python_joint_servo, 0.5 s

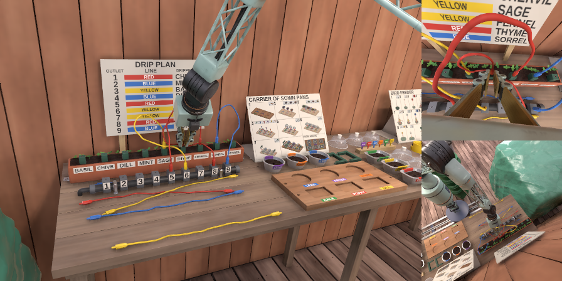R joints 58 55 96 -96 20 128, 450 -906 131, -4 -60 -80, -100 8 -2, 11. Torso joints 266. Base. Camera 774 165 602, -35 -85 -38, -93 36 6
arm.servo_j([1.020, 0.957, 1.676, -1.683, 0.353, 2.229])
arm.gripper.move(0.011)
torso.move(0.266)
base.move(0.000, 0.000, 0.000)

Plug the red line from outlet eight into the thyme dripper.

arm.servo_j([1.018, 0.930, 1.690, -1.644, 0.347, 2.190])
arm.gripper.move(0.000)
